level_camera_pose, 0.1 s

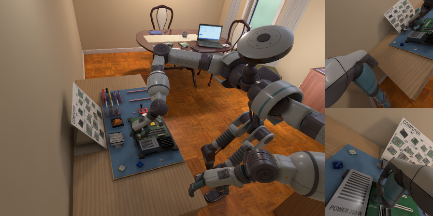R -71 893 788, 1 100 0, -99 1 -17, 3, tips 25 40 133, 27 74 136, 9 55 81. L 254 713 365, 1 100 -1, 100 -1 -1, 119, tips 22 14 152, 30 -130 154, 6 -130 154. Base. Camera 949, 5 63 78, 100 -9 0
R482723447501600500401501483003t500500500i500500500m500500500 L564678341501600499600499499119t500500500i500500500m500500500 B500500500

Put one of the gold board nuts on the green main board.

R482723447501600500401501483000t500504499i501496498
